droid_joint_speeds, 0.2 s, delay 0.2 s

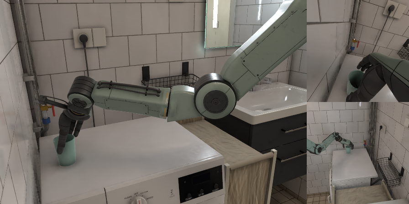R joints -59 37 61 -35 -68 84, 556 593 87, 15 34 -93, 97 -25 6, 92, tips 20 0 149, 27 110 150, 5 112 150, -16 113 145. Torso joints 716. Camera -280 619 474, 87 -38 -32, -40 -91 -3

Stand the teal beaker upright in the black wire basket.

[0.00, 0.00, -0.02, -0.01, 0.02, 0.01, 0.35, 0.000, 0.011, 0.000, 0.000, -0.012, 0.000, 0.000, -0.009, 0.000, 0.000, -0.014, 0.000, 0.000]
